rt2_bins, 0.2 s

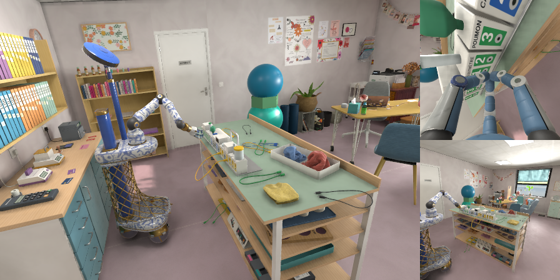R 638 -27 946, 75 24 -62, -66 14 -74, 1, tips 0 -9 145, 7 4 145, -8 4 145. Base. Camera 254 -1972 1660, 21 91 -36, 96 -26 -8

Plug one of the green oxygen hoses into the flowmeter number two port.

0 129 127 109 129 132 126 255 128 130 127 125 127 127 130 127 127 128 128 128
